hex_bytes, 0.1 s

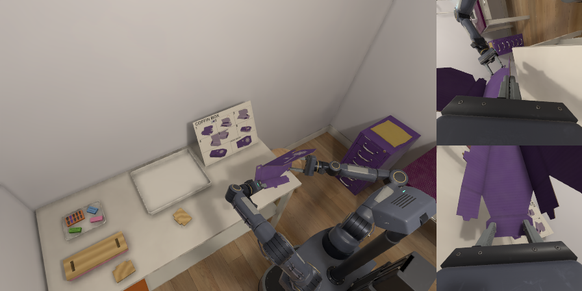R 464 1166 874, -97 8 21, 4 -87 49, 61. L 267 1125 692, 75 46 48, -54 84 3, 1. Base. Camera 1319, 2 76 65, 100 -3 0

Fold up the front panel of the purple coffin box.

80080080080080080086F7FD7B580E7F87FF599FF0800800800
